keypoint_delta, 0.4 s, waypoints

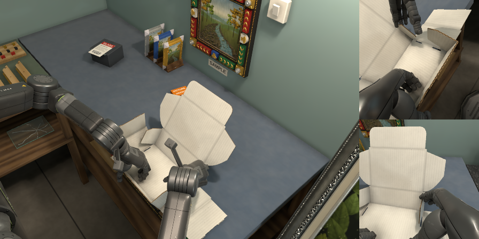R 8 834 607, -42 81 41, 83 16 53, 96, tips 15 -12 123, 22 107 124, 3 108 125, -13 107 121, -28 104 102. L -166 902 635, -28 96 -9, -91 -29 -29, 56, tips 15 -10 124, 21 -80 125, 4 -82 125, -12 -83 122, -28 -86 109. Base. Camera 928, 0 70 71, 100 0 0

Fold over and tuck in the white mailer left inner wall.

R475507478496496499494500500t500501500i497499500m502496501r500500500l500500500 L497507497487495558501500501t500499500i501495501m500497501r500500500l500500500 B500500500
